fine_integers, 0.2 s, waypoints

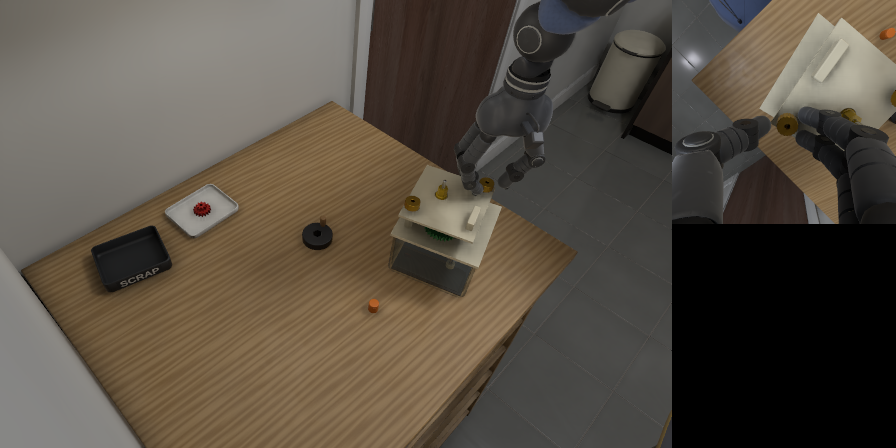R 568 -239 177, 1 1 -100, 74 67 1, 30, tips 0 -27 176, 15 25 178, -15 25 178. Base. Camera 386 428 754, 41 -53 -74, -77 -63 3
56831,-23861,17719,12670,28722,113,2977,0,-2686,17614,1517,2544,17818,-1517,2538,17802,0,0,0

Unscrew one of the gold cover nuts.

56754,-23761,17486,18253,25540,107,2978,0,-2697,17611,1517,2554,17812,-1517,2479,17795,2,4,-2
